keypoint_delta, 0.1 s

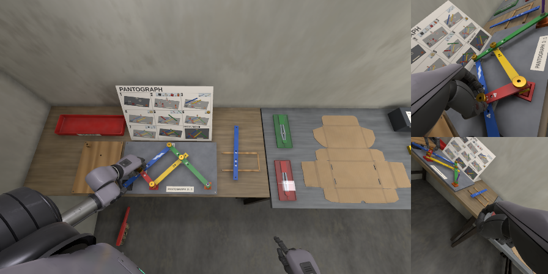R 274 772 -138, 0 100 0, -18 0 98, 0, tips 33 78 95, 26 110 121, 5 40 64, -11 37 59, -27 36 54. L -305 891 195, 0 100 -1, -58 -1 -82, 17, tips 14 -30 124, 22 -62 125, 5 -62 125, -12 -43 56, -28 -40 51. Base. Head 35 68. Camera 939, 0 93 38, 100 0 0

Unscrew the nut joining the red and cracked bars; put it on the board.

R499500501t500500499i500500500m500500501r500500500l500500500 L500500500514500511485500493t506464483i499518493m500520490r500500500l500500500 B500500500
